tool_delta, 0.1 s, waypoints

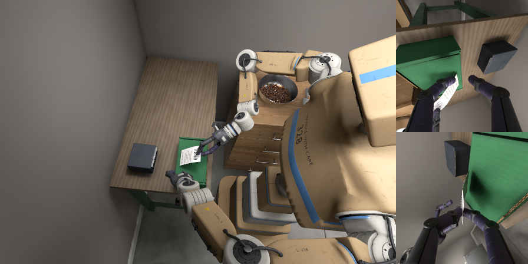R 34 850 371, -78 43 -45, 50 87 -4, 0, tips 0 -5 145, 0 6 144. L -56 861 284, -22 81 55, -95 -30 6, 24, tips 0 21 146, 0 -20 146. Base. Camera 1856, 3 87 49, 100 -3 0

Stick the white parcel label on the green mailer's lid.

R502519504500500500501t500520488i500474484 L479499515500500500501t500500499i500499500 B499500500
